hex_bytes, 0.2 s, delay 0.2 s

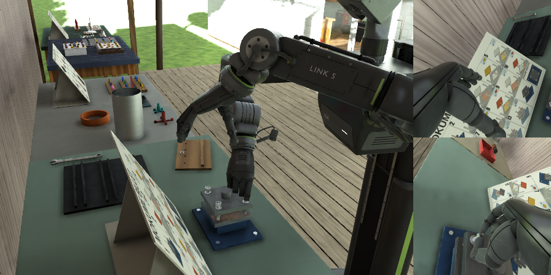R 96 518 766, 1 100 -2, -12 -2 -99, 4, tips 15 27 90, 16 49 91, 5 37 57, -8 35 50, -18 34 46. L 4 307 662, 0 100 0, 98 0 -20, 81, tips 13 10 103, 18 -89 104, 3 -90 105, -11 -90 102, -24 -88 86. Base. Camera 619, 0 42 91, 100 0 0

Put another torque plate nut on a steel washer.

7FD802817800800800FCE800800800800800800800800800800800800800800800800800800800800800000800800800800800800800800800800800800800800800800800800
